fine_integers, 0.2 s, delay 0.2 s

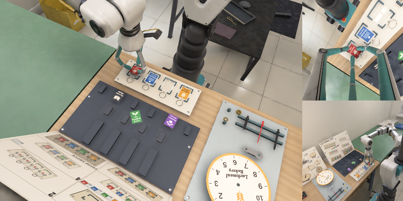R 329 -116 34, -14 -2 -99, 98 13 -14, 30, tips 0 -21 200, 19 11 199, -19 11 200. Camera 739 167 644, -45 -23 -87, -51 86 4
32879,-11578,3371,-20076,-22934,1675,3035,0,-2110,19966,1889,1074,19941,-1910,1071,19974

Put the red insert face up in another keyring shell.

32833,-11401,2720,-20526,-22470,1514,1531,0,-2071,19946,1092,975,19842,-1110,871,19774
